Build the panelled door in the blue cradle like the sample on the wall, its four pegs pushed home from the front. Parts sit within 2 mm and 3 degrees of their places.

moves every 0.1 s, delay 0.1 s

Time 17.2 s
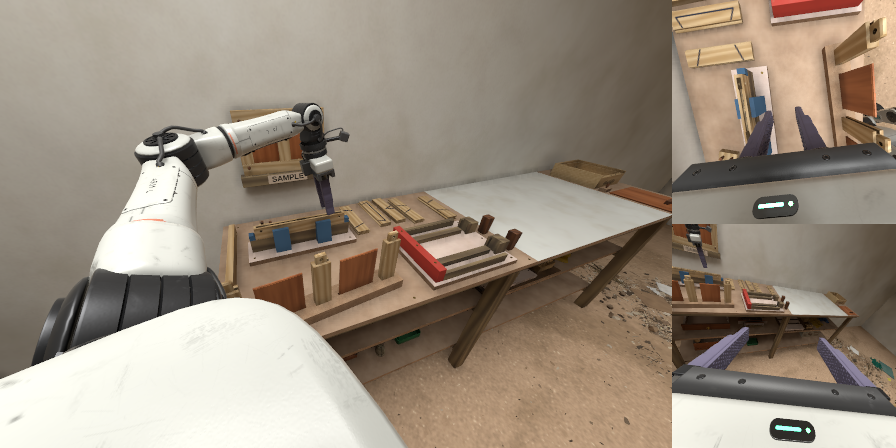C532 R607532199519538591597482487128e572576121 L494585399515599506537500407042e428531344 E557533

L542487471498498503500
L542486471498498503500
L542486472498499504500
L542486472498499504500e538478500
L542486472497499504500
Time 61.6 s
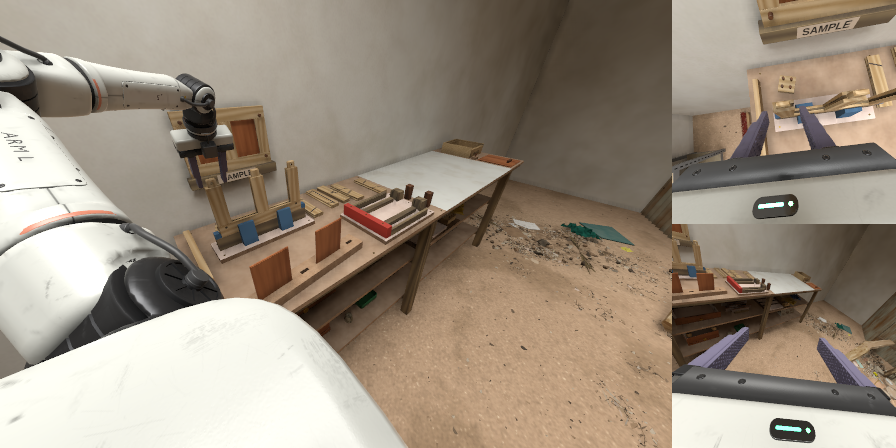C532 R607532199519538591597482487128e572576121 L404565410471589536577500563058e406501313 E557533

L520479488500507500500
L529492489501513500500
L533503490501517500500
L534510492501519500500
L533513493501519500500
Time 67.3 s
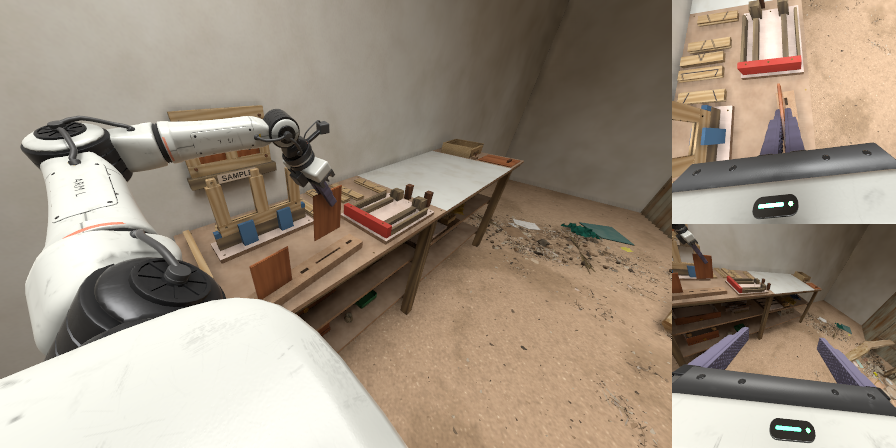C532 R607532199519538591597482487128e572576121 L495575397537584541570503429005e408524328 E557533

L505451494500501500500
L510454488500502500500e514514516
L517462480500503500500
L522472474500504500500
L519484476500504500500
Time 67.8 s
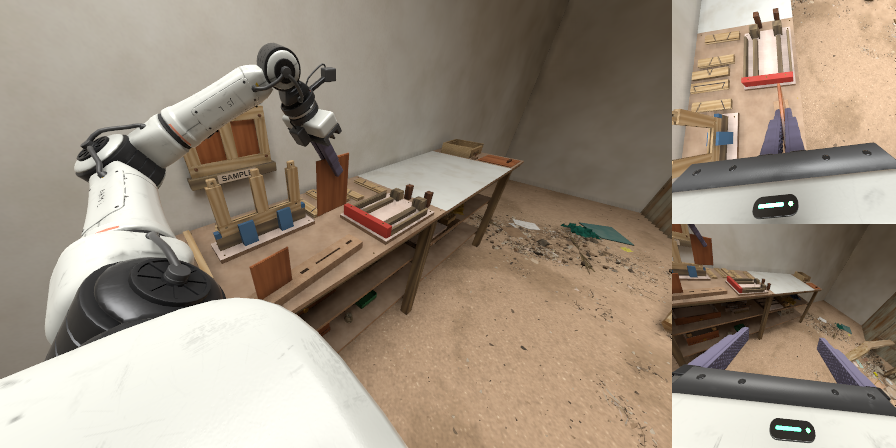C532 R607532199519538591597482487128e572577121 L501551390538584539567503426005e414530335 E557533

L514491482499503500500
L508496490499502500500
hold
hold
hold
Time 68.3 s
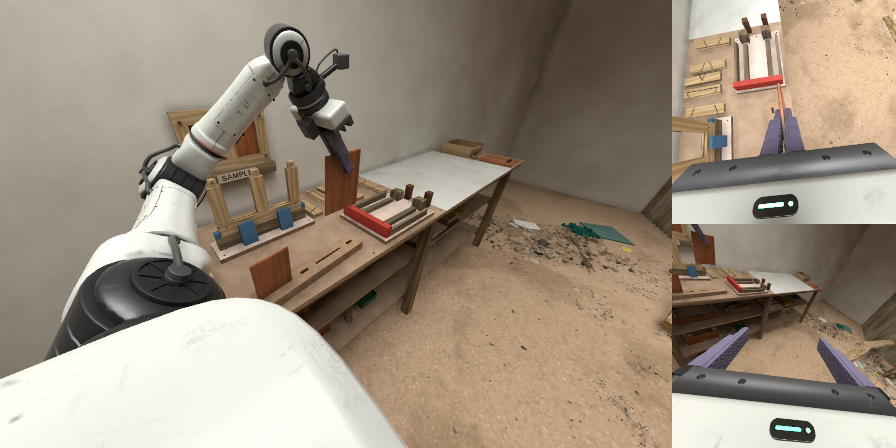C532 R607532199519538591598482487128e572577121 L506548384540584537565503424005e425541343 E557533

B501500501
B505500509
B512500522
L500500501 B521501538
R501501503 L500501501 B529501552
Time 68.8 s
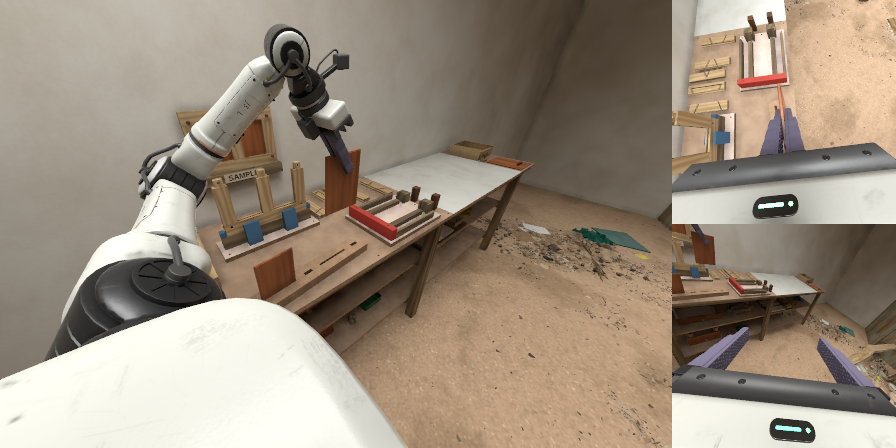C532 R607532199519537591597482487128e572577121 L506547384540584537565503424005e425541343 E557533

B534502562
L499501501 B537502567
B539503569
L499500500 B538502568
B534502562
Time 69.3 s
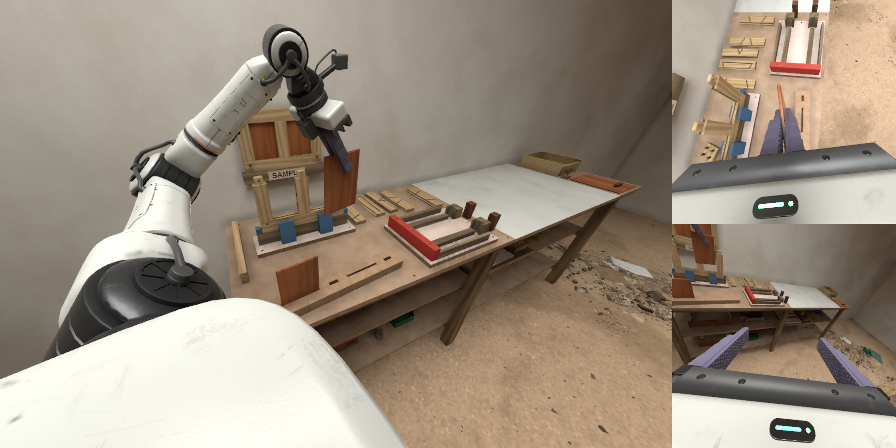C532 R607532199519538591598482487128e567576117 L505548384540584537564503424005e424539342 E557533

R500499500 B528502552
R499499499 L499499499 B521501540
B513500525
R499500498 L500500499 B506500510
R499500496 L501499498 B510500501
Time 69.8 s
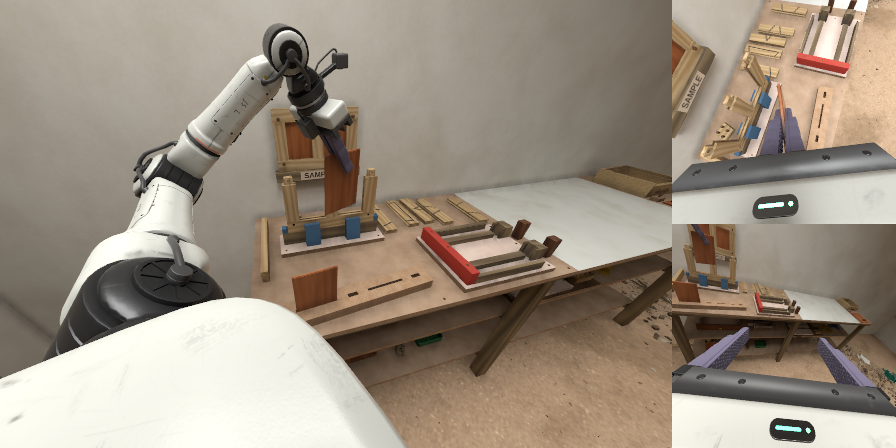C533 R607532199519538591598482487128e571576120 L505548384540584537564503424005e424540342 E557533

B523500498
R503501502 B538500499
L503503503 B550500500
B556500500
B557500500
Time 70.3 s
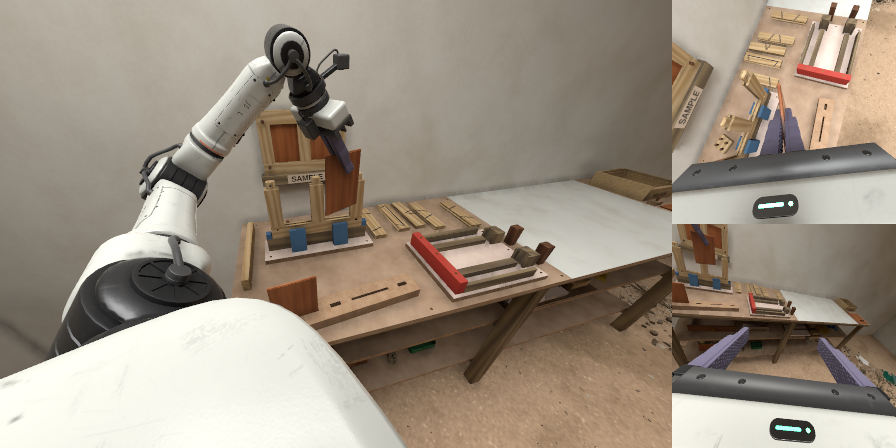C532 R607532199519538591597482487128e572577121 L506548384540584537564503424005e425541343 E557533

B553500500
B544500501
B531500500
B516500500
L498498498501500499500
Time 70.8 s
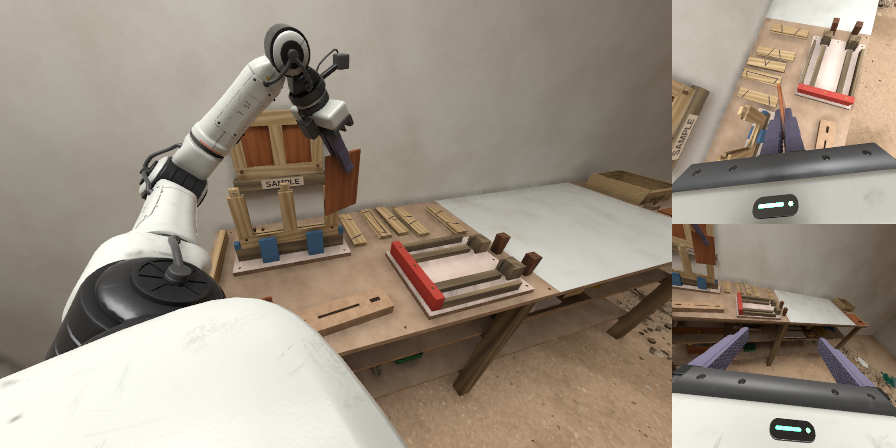C533 R607532199519538591598482487128e570576120 L505548384540584537564503424005e424541342 E557533

hold
hold
hold
hold
hold
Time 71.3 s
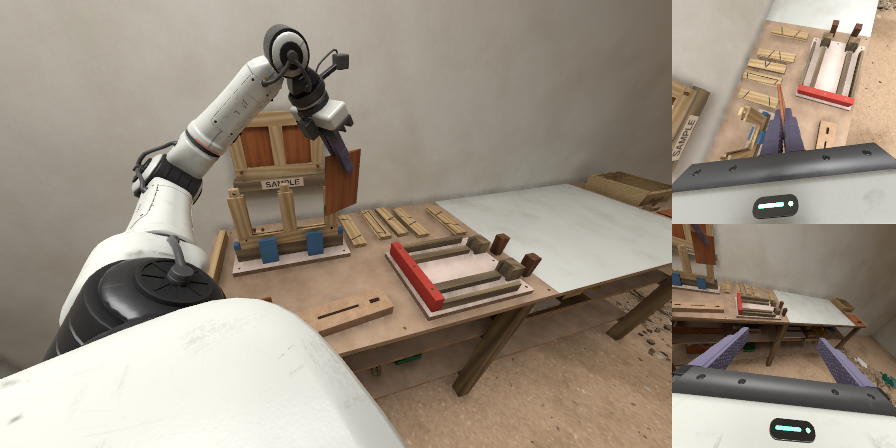C532 R607532199519538591598482487128e571576121 L506548384540584537565503424005e423540342 E557533

hold
hold
L499499501
L494494506500503500500
L487488513500507500500
L480483521499510500500e505503503
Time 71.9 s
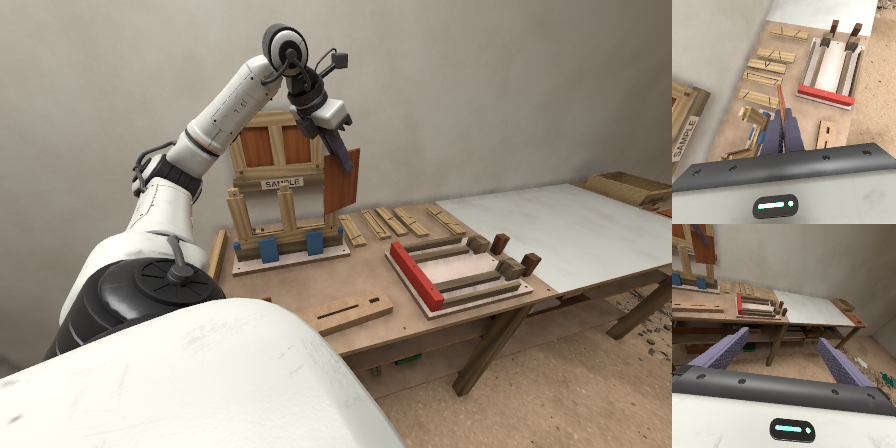C532 R607532199519538591598482487128e571577121 L505547385541584537563503423005e423540342 E557533

L476479526499512500500
L478482523500511500500
L483486518500509500500
L484486515500508501500e516494507
L486487515500508500500e509485502
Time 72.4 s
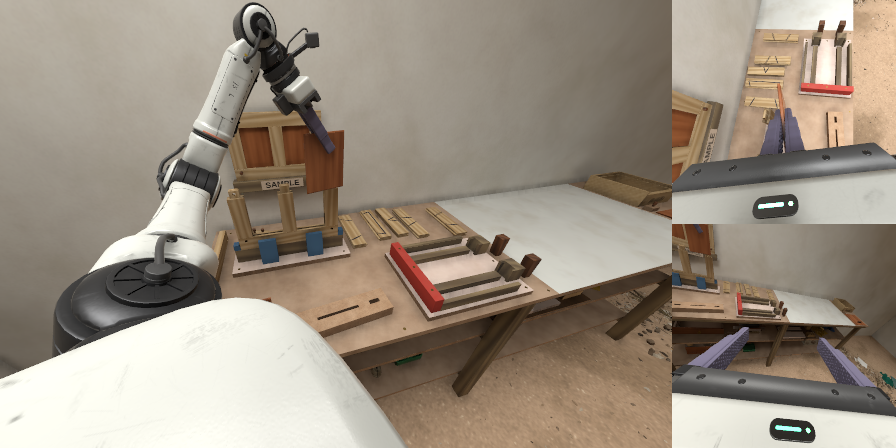C532 R607533199519538591598482487128e571577121 L494538396548584526547501412005e432543346 E557533

L487488515500507500500e503480500
L486488514500506500500e501481498
L487487513500506500500e501478497
L487488513500506500500e502476497
L486494514501506499500e503481499
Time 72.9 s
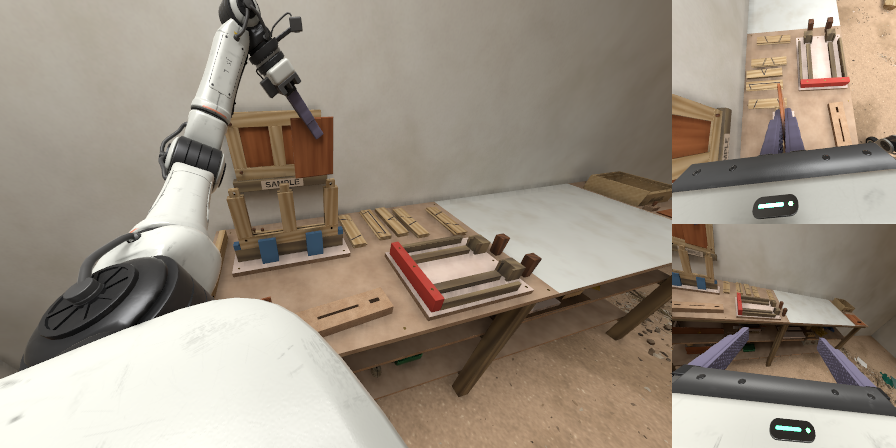C532 R607532199519538591597482487128e572576121 L486531404551584518534500406005e435532347 E557533

L485504515501507500500e504487499
L489513511500505500500
L495517504
L498515501
L500506500
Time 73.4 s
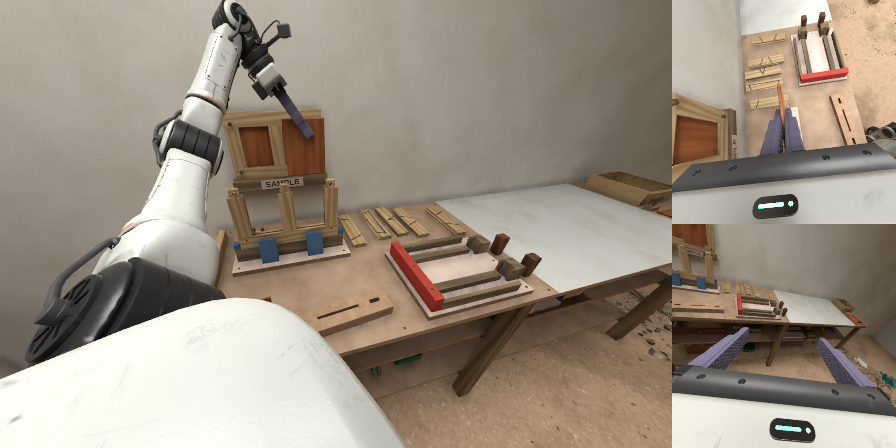C532 R607532199519538591598482487128e572576121 L480534410553584513524500403005e435528346 E557533

hold
hold
L498501499501500498500
L497503499502500496500
L496507499
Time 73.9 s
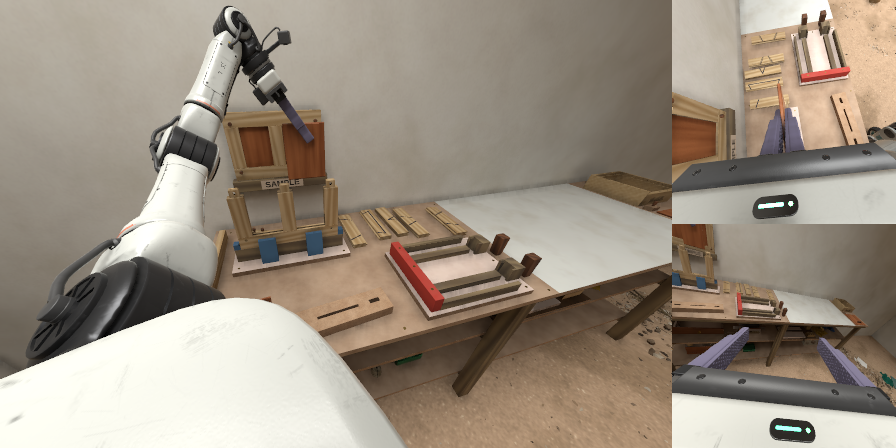C532 R607532199519538591598482487128e572576121 L481536410553584513525500403005e433530346 E557533

L498511499500500498500
L500514500
L500514500
L500512500
L500510500
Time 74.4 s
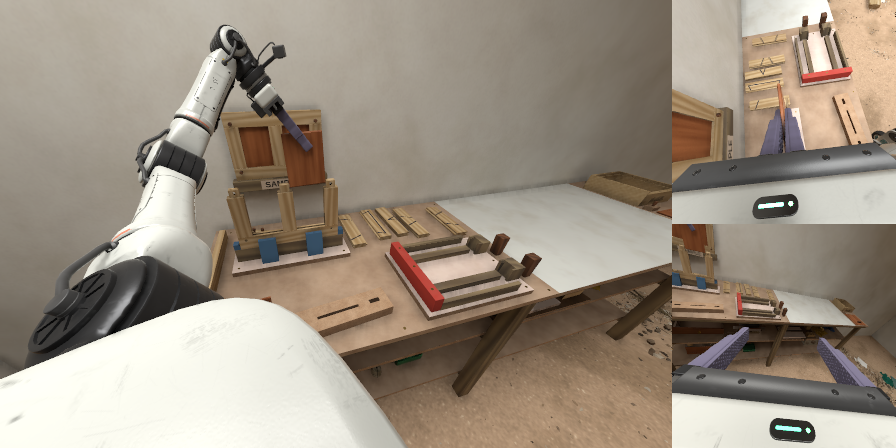C532 R607532199519538591598482487128e572576121 L479541410556581515525500403005e426535343 E557533

L501507500500500502500
L502506500499500503500
L503506500499500503500
L503506501
L501503500500500501500
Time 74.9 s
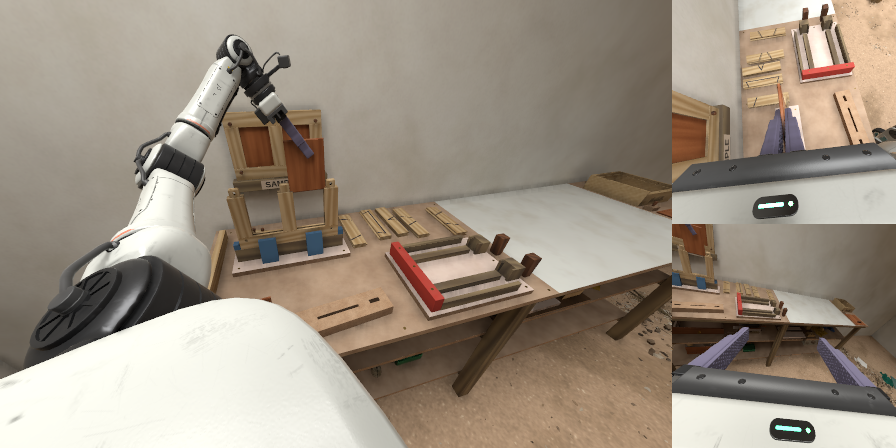C532 R607532199519538591598482487128e572576121 L480546410554583514525500403005e426536343 E557533

L500501500
hold
hold
L500510500
L500521500
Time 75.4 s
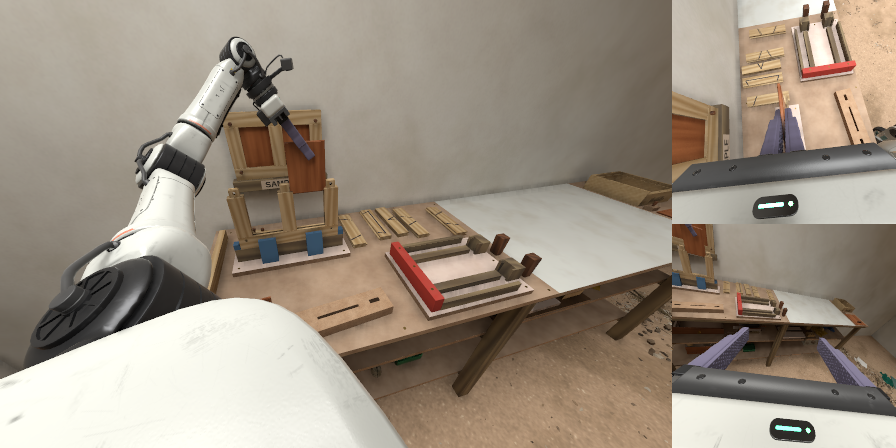C532 R607532199519538591598482487128e572576121 L481548410553584514525501403005e426536343 E557533

L499529500
L499533499
L499534499
L500534500
L500534500
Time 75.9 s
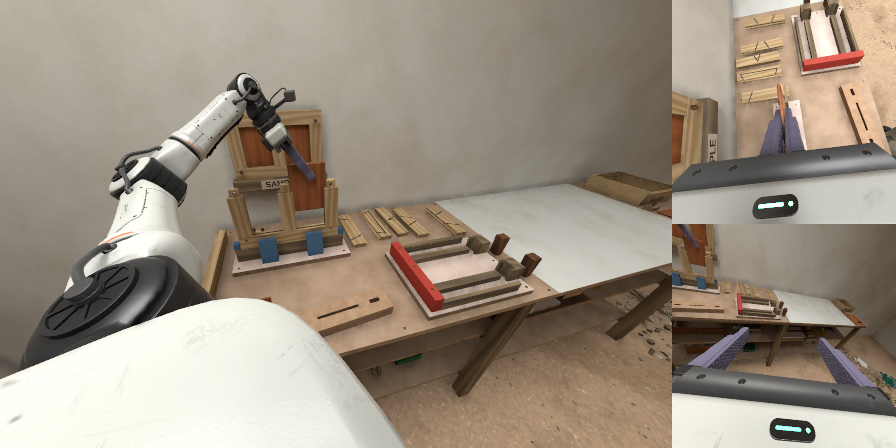C532 R607532199519538591598482487128e572576121 L480563410553584514525501403005e418540339 E557533

L499533500
L499527500
L500520500
L499516500
L499512500
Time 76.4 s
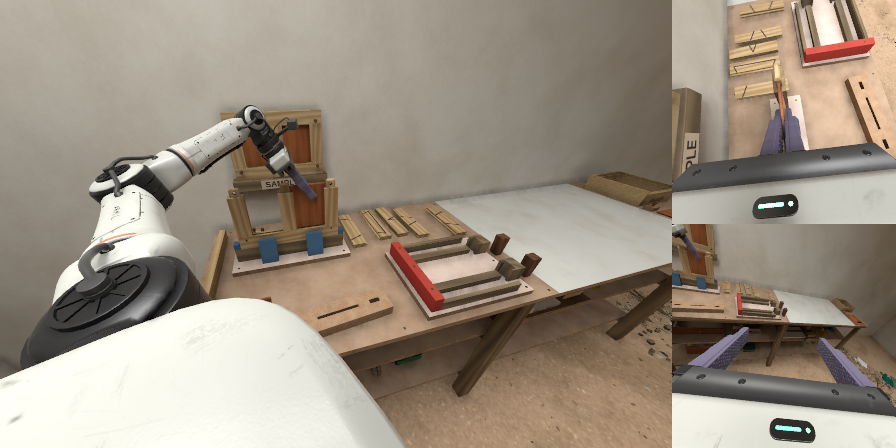C532 R607532199519538591598482487128e572576121 L480579410553584514525500403005e413541335 E557533

L500506500
hold
hold
L500502500499500501525
hold
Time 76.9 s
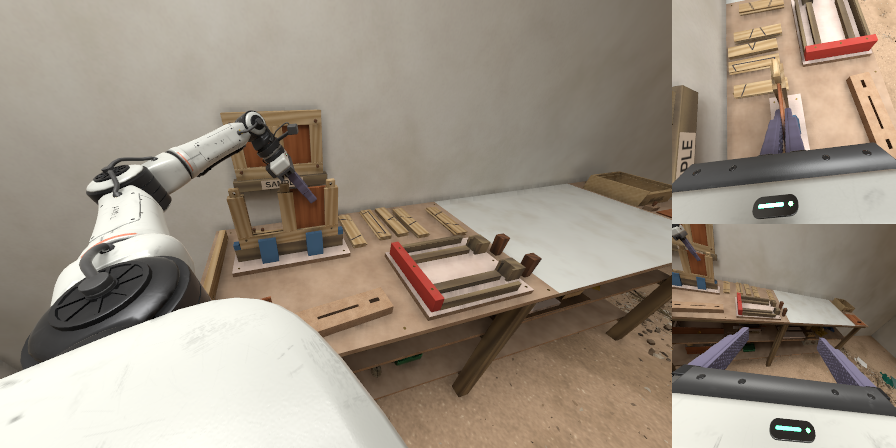C532 R607532199519538591597482487128e572576121 L480582410553584514525501403005e412541335 E557533

hold
hold
hold
hold
L499498499
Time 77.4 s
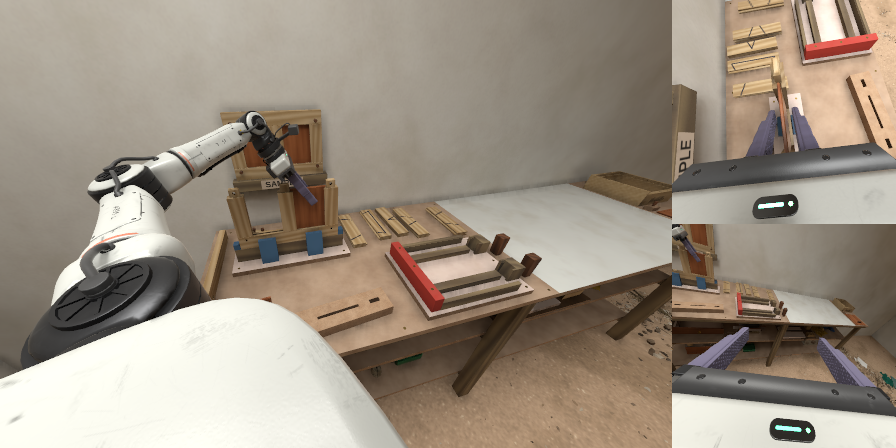C532 R607532199519538591598482487128e572576121 L480582410553584514525500403030e412541335 E557533

L494489498
L488480497
L483474496e498502497
L481471495e499502498
L481469495e500501499
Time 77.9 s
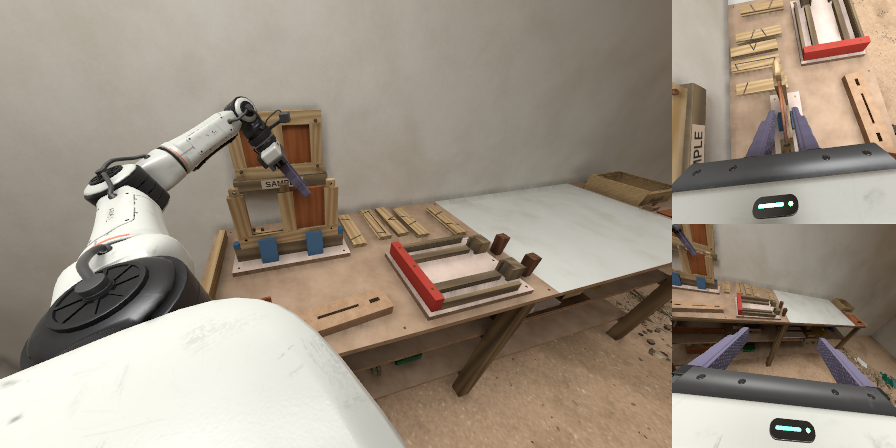C532 R607532199519538591597482487128e572576121 L475573408553584514525500403030e411541334 E557533

L484470494e501499500
L499479488e500500499
L516489482500499501500e498501498
L532502479500498502500e498502497
L543512477500498503500e499501499
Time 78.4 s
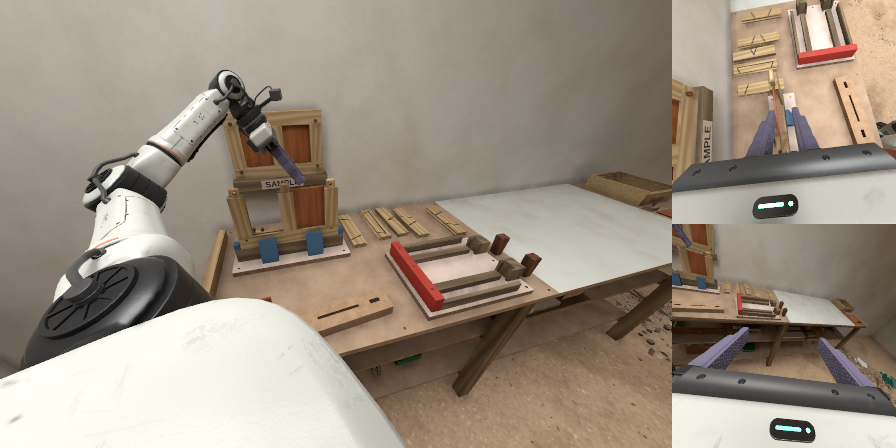C532 R607532199519538591597482487128e572577121 L475562402552584515526501403030e411542334 E557533

L546516477500499502500e502500501
L544515478500499502500
L535512483
L524508488499499500500
L512504494
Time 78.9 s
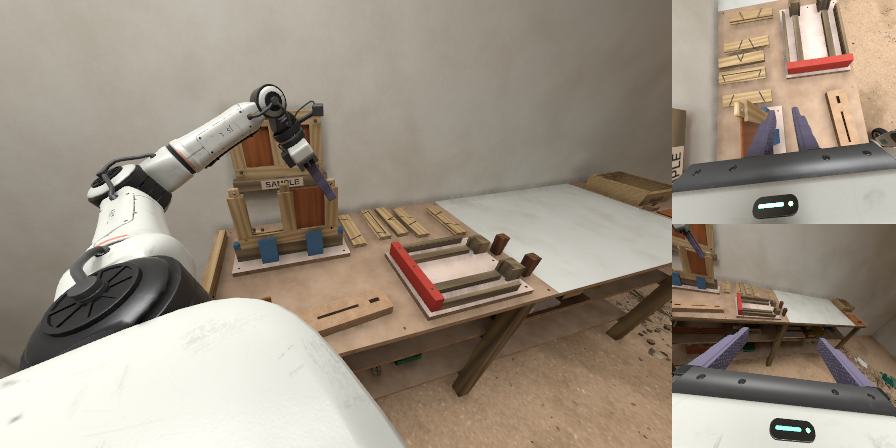C532 R607532199519538591598482487128e572576121 L496569391547587516529502404030e412542335 E557533

L504502498500500500500
hold
hold
B499500500
B495500500
B487500500
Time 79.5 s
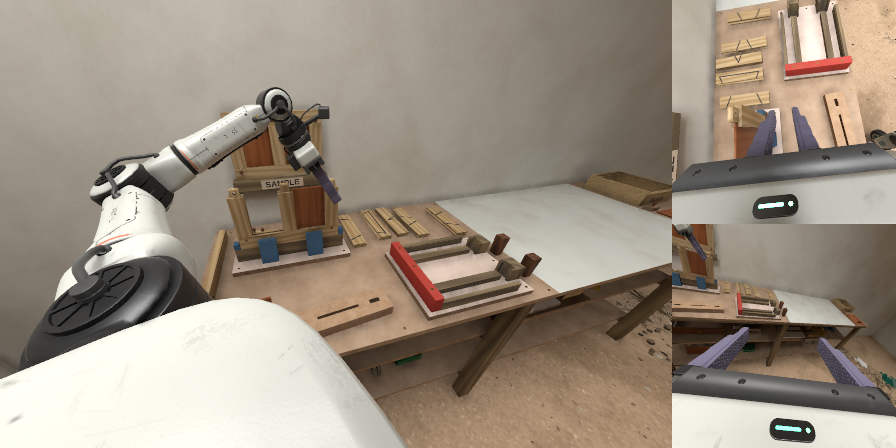C532 R607532199519538591598482487128e572576121 L498570390547587516529502404030e413541335 E557533

B477500500
B467500500
B459500500
B451500500
B445500500
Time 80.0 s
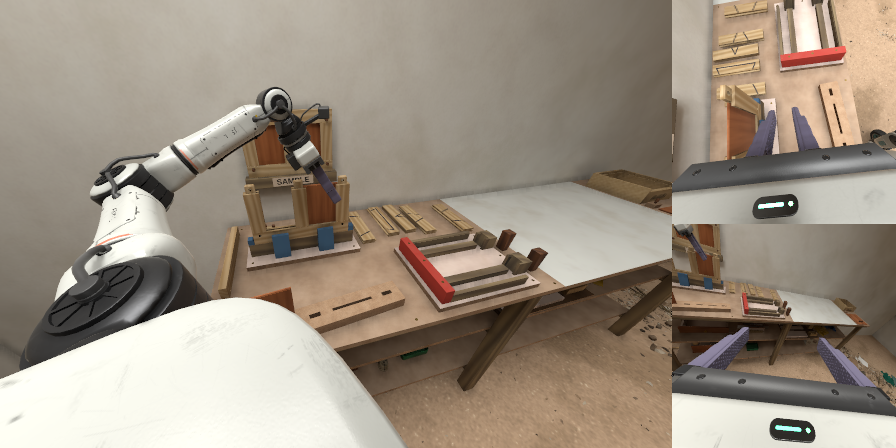C532 R607532199519538591598482487128e571576121 L498570390547587516529502404030e412541335 E557533

B440500500
B436500500
B433500500
B431500500
B432500500
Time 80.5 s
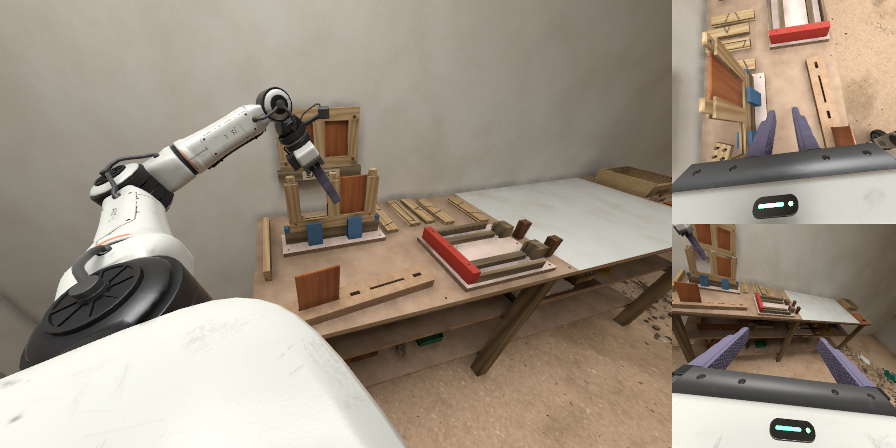C532 R607532199519538591598482487128e568576119 L498570390547587516529502404030e409541333 E557533

B433500500
B436500500
B440500500
B445500500
B451500500
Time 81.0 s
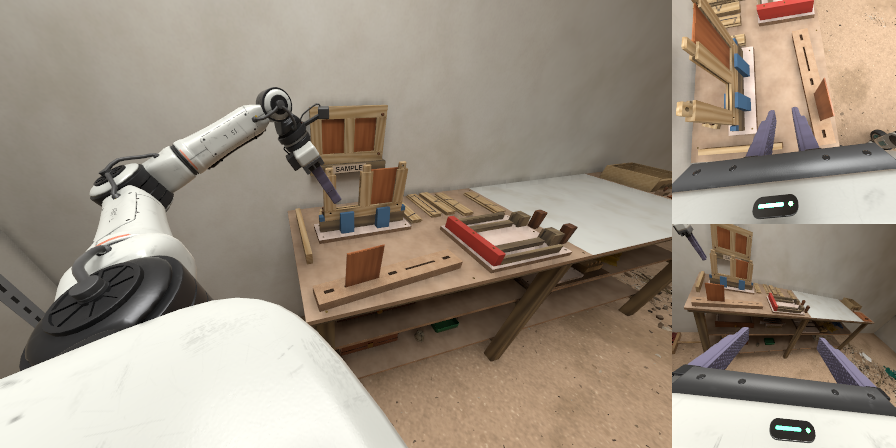C532 R607532199519537591597482487128e572577121 L498570390548586516529502404030e413541335 E557533

B459500500
B468500500
B477500500
B486500500
hold
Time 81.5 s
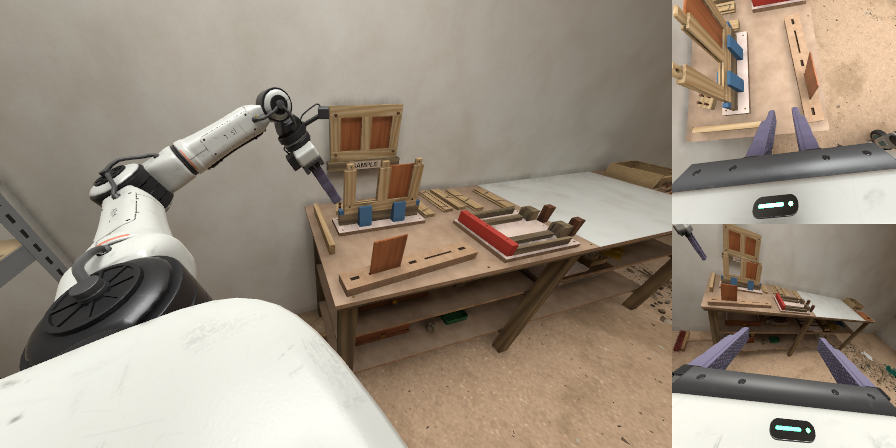C532 R607532199519537591597482487128e571577121 L498570390548586516529502404030e412541335 E557533

hold
L503501500 B500500500
L509503496
L516506491500499501500
L527510487500498502500
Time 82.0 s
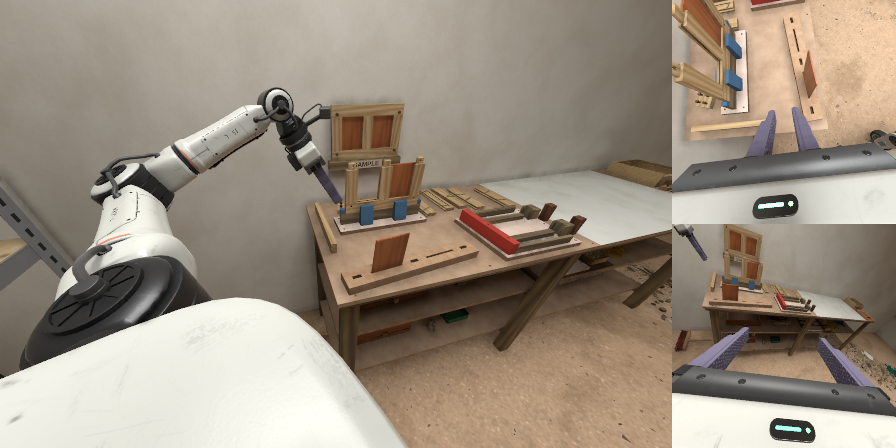C533 R607532199519538591598482487128e571576121 L499570390547587516529502404030e413541335 E557533

L536513484500498502500
L540513481500499502500
L541513480500499502500
L542514481500498502500
L540516482500498501500
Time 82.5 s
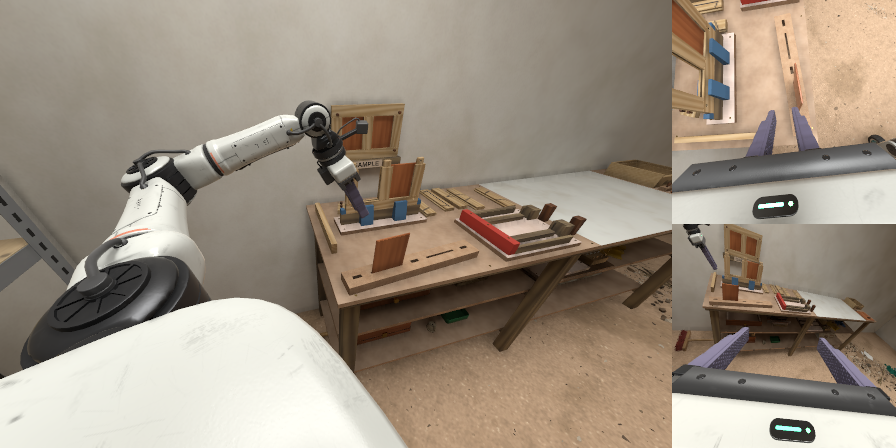C532 R607532199519538591597482487128e572576121 L518577380543588517531503405030e422540342 E557533

L532521489500499501500
L523526498
L515524504
L509519504
L504510502
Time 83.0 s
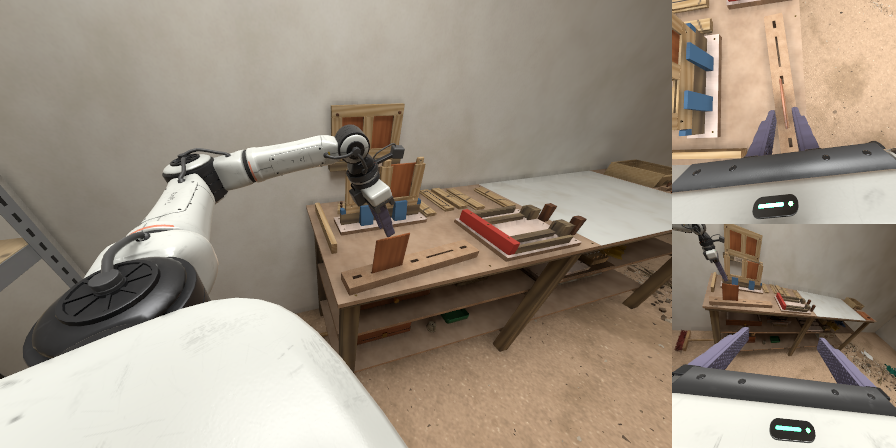C532 R607532199519538591597482487128e572576121 L533588375541589518533504406030e434540347 E557533

L501503501
L500500500
hold
L501501500
L505509502
L509519504
